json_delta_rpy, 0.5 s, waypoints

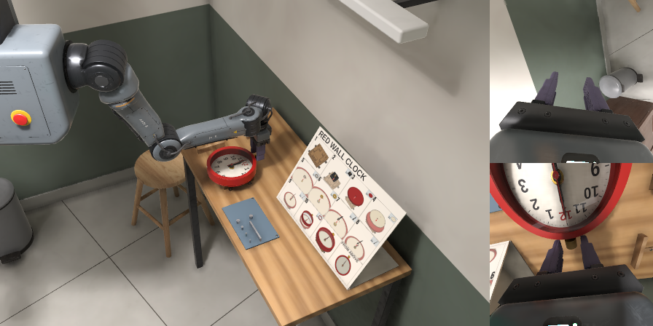R 281 -653 75, 0 0 -100, 92 40 0, 36. L 416 227 144, 82 2 -57, -57 20 -80, 50. Base. Camera -1083 -574 1279, 74 -2 -68, -3 -100 0

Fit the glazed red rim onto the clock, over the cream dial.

{"right": {"position": {"x": -15.9, "y": 33.2, "z": 30.4}, "rotation": {"roll": 0.2, "pitch": 0.9, "yaw": 0.1}, "grip": 0.81}, "left": {"position": {"x": 0.1, "y": 0.6, "z": 0.5}}}
